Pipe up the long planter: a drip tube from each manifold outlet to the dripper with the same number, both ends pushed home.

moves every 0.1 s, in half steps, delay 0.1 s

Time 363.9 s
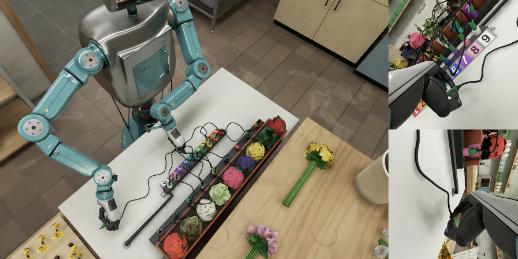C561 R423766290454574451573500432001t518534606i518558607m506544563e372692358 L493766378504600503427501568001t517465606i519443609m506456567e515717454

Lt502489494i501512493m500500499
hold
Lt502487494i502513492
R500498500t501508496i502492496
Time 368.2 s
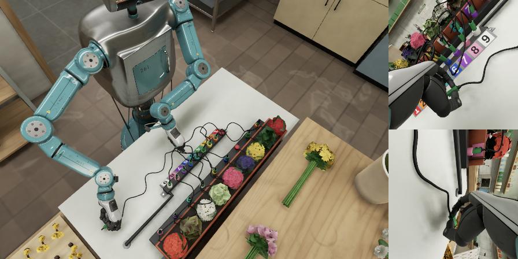C561 R423769290454574451573500432005t520532606i522559608m506545563e373694358 L493766379504600504427500568001t517465607i519443609m506455563e515717454

Rt498492500i498509500m500499505
Rt498496500m500500506
Ri497504500m500500506
Rm500500506
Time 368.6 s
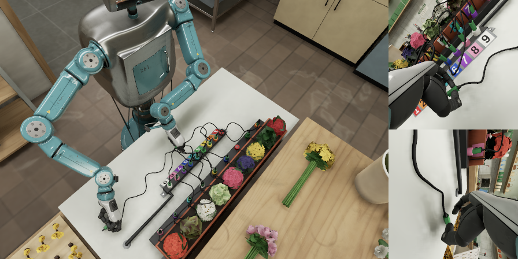C561 R423769290454574451573500432015t518526606i520567608m506544568e373694358 L493766379504600504427500568001t517465607i519443609m506455563e515717454

Ri497500500m500499505
Rm500499504
Ri499500500m500500502
hold
Rt499500500
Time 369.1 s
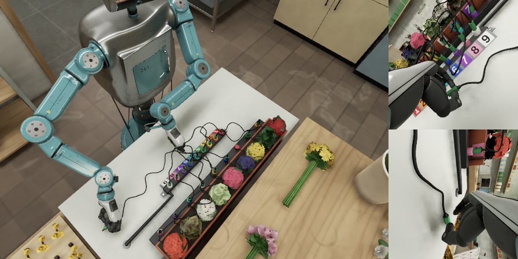C561 R423769290454574451573500432014t518526606i517568608m506544574e373694358 L493766379504600504427500568001t517465607i519443609m506455563e515717454

hold
R500492500
R500480500
R500472500
R500472500
R500482500
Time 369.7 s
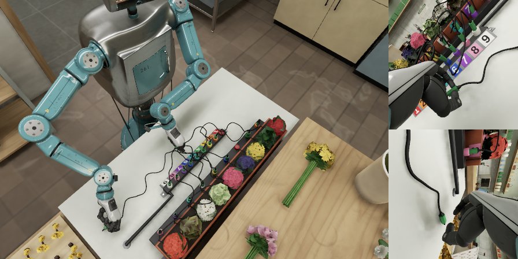C561 R423766290454574451573500432014t517526606i517568608m506544574e372692358 L493766379504600504427500568001t517465607i519443609m506455563e515717454

hold
hold
Rt500501500i500498500
Rt500503500i500497499
Rt500501500i500499500
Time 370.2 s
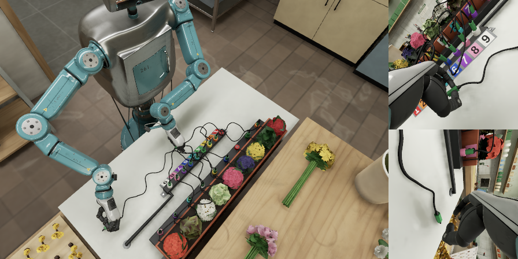C561 R423764290454574451573500432013t517527606i517567608m506544574e371691359 L493766379504600504427500568001t517465607i519443609m506455563e515717454

Rt501504499i501496498
Rt500499500i500500501
Rt500500501i500500501
Rt500499501i500501501
hold
R500512500502498500500
R500526502
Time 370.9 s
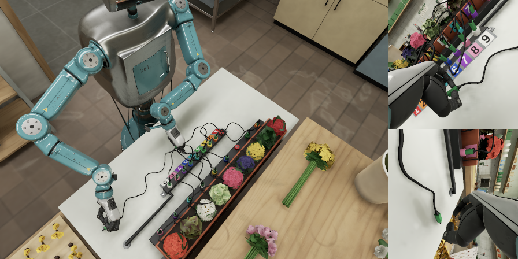C561 R423764290454574451573500432011t517528607i518565608m506544574e371691359 L493766379504600504427500568001t517465607i519443609m506455563e515717454

R500536502500498500500
R500540502500498500500
R500536500500498500500
R500526500e511506496
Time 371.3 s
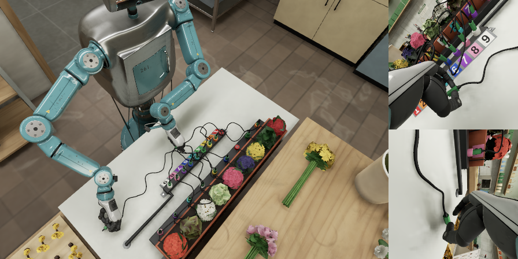C561 R423770290455574451574500433011t517528607i518565608m506544574e373694358 L493766379504600504427500568001t517465607i519443609m506455563e515717454

R500514500
hold
Ri499501500
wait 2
Rt501503500i500498500
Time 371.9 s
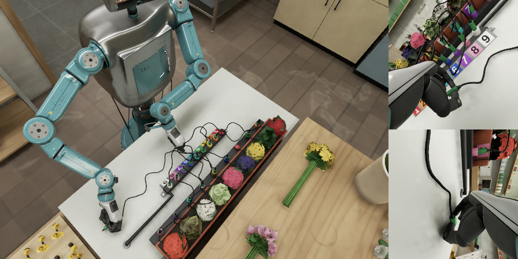C561 R423773290455574450574500433011t517529606i518565607m506544574e374695358 L493766379504600504427500568001t517465607i519443609m506455563e515717454

Rt501505500i500496500
hold
R500504502i501495500
R500504502
Rt501502500i501496500
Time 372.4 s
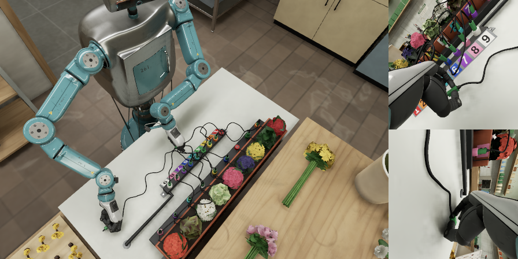C561 R424773290455574450574500433005t517533606i518562607m506544574e374695358 L493766379504600504427500568001t517465607i519443609m506455563e515717454

Rt501500500i500500501
Rt501503498i501495498m500500499
Rt502509494i502489494m500500497
Rt502514492i503485491
Rm500500497
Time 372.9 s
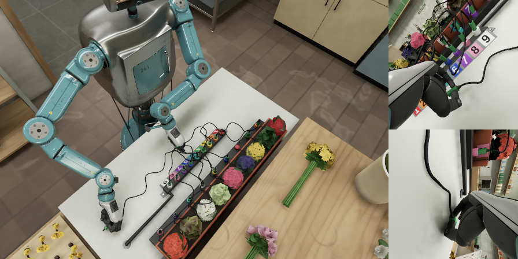C561 R424773290455574450574500433002t518534605i519559607m506544573e374695358 L493766379504600504427500568001t517465607i519443609m506455563e515717454

Rt502515493i503485493m500500497
R500500500i503486493m500500497
R500492500m500500497
R500482500i503486492m500500497
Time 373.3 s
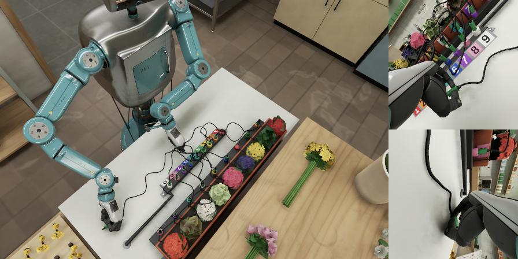C561 R424773290455574450574500433001t518535605i518558607m506544569e374695358 L493766379504600504427500568001t517465607i519443609m506455563e515717454

R500472500t500511494i502489494m500500497
R500470500t499507497i501493497m500500497
R498472500t499505497i501494497m500500497
R500474500
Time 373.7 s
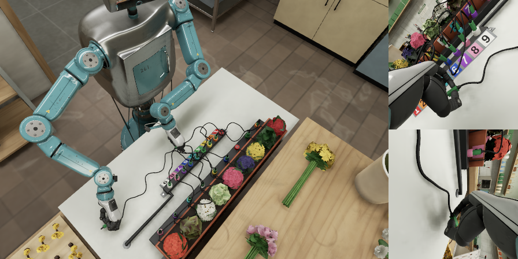C561 R423769290455574450574500433001t518535606i518558607m507544565e372692358 L493766379504600504427500568001t517465607i519443609m506455563e515717454

R500484500m500501498
R500494500
hold
hold
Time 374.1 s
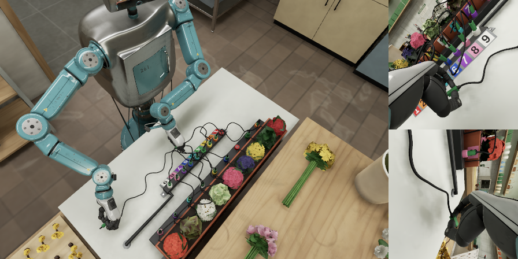C561 R423765290455574450574500433002t518534606i518558607m507545563e371691358 L493766379504600504427500568001t517465607i519443609m506455563e515717454

R500498500
R500486500t501510496i502491495
R500474500t501510495i502490494
R500480500t501512495i502489494
Ri502488494
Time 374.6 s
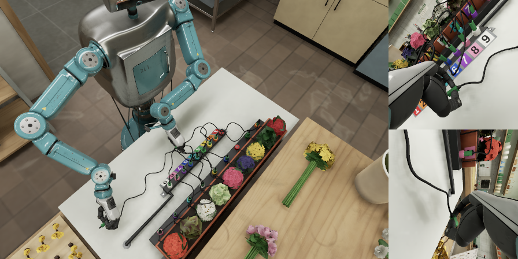C561 R423762290455574450574500433001t518535606i518558607m507545563e370689359 L493766379504600504427500568001t517465607i519443609m506455563e515717454

hold
Rt501512494
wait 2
R506484513501502494500 L495486509
R512466526504504490500 L493470521e520482499
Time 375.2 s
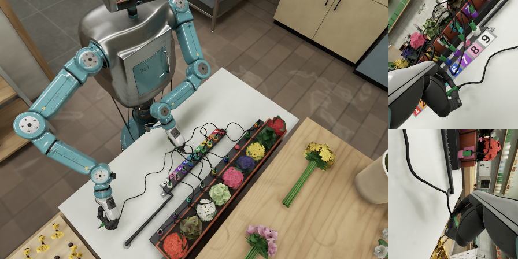C561 R423761290455574450574500433001t518535606i518558608m507545563e370689359 L493766379504600504427500568001t517465607i519443609m506455563e515717454

R518444541504506484500 L494450538497500504500e542476506
R524430554505510479500 L502438553493500507500e551492524
R533422564506512473500t501513493i503487492 L521438560484498514500
R540422567509512471500t501516491i503485490 L541446561477498521500
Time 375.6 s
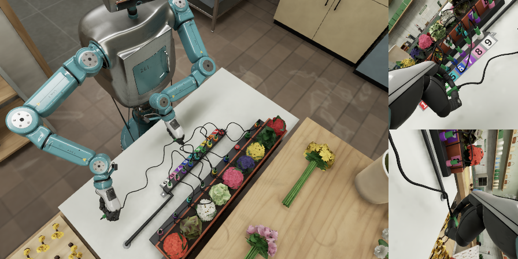C561 R427751299462580455571494430001t518535606i518558608m507545563e365684361 L492756386501600501427501568001t517465607i519443609m506455563e523714456

R548430568509514471500t502518489i504483488 L552454559474498522500
R556436569509514469500t502520487i504481486 L554458557474498522500
R564446569509514467500t503522485i505479484 L552460557474498524500e565510601
R571452568509514465500t503524483i505477482 L552460555472498524500e560504608
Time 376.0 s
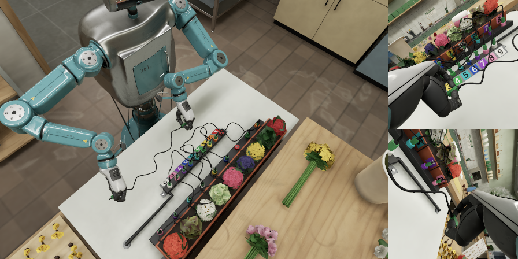C561 R438736314477590462561483423001t518535606i519558608m507545563e363680362 L501745398486597482426502567001t517465607i519443609m506455563e539718474

R575458566509516465500t503522486i505478484 L554462555472498524500
R575462566509516465500t501518490i504481487m500501499 L556462555472498522500
R577464567509514467500t500514493i503484490m500501498 L560464554472500522500
R577466567509514467500t500510495i503488492 L565468553472500522500
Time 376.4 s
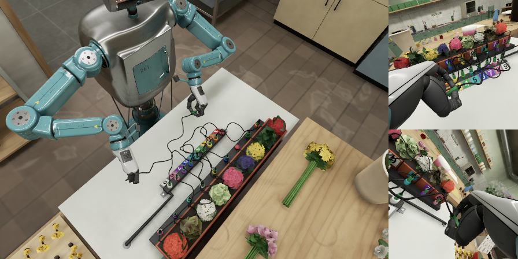C561 R454726328498595470546474415000t518536605i518558608m507545562e370684358 L512736409470588462424503565001t517465607i519443609m506455563e550719499

R577466565509514465500e577526473 L573474552474498524500
R579468565507516465500i503488493m500500501e585524473 L579478549474498524500
R581472563507516465500 L586484548472498524500
R586476562509514467500t501512494i502487492 L594490545472498522500e493436612
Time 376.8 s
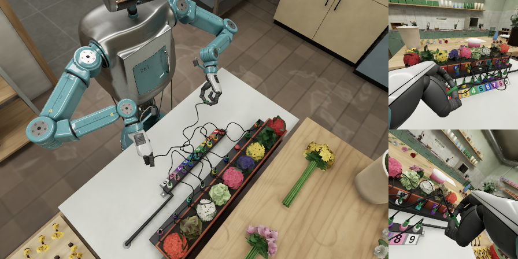C561 R472719343519595475529470409001t518535606i520557608m507546561e387690352 L527730419457572446424502564001t517465607i519443609m506455563e553713528

R588480556509514467500i497488492 L597494539475500520500
R587484552507514467500t503515493i498486490m500499501 L596498533477500519500
R569492539506510475500t503518491i504483488 L577500524482498513500
R549496526505508483500t503520488i504481486 L552500516489498508500
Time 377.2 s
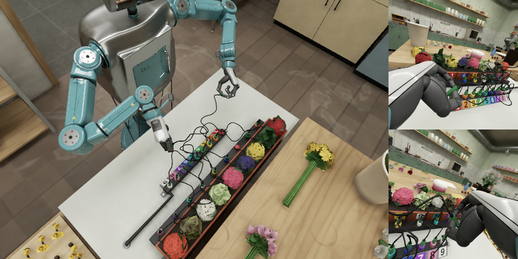C561 R491714355540589478512471405001t517535606i518557608m507546562e410697351 L546728427447554434423502564001t517465606i519443609m506455563e552700547

R538498518504506486500t503519489i504481486 L537502512491500507500
R536500518502504486500t502515492i503484489m500501499e537506510 L539504512491500507500
R537500520502504486500t502511495i502488492 L543504513493498507500
R547500521504506484500 L550504514491498509500
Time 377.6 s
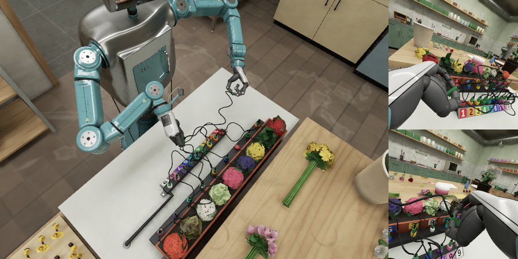C561 R501714360549585478504473404001t517535606i519557608m507545562e421701353 L556728430445545430422503563001t517465606i519443609m506455563e552695549

R559502523505508483500 L558506517488500510500
R567504527505510479500 L566506520486500512500
R580506531506510475500m500499501e567518535 L578504522484500514500
R592510534506512473500t503513494i500486491e576518544 L589506526479498515500
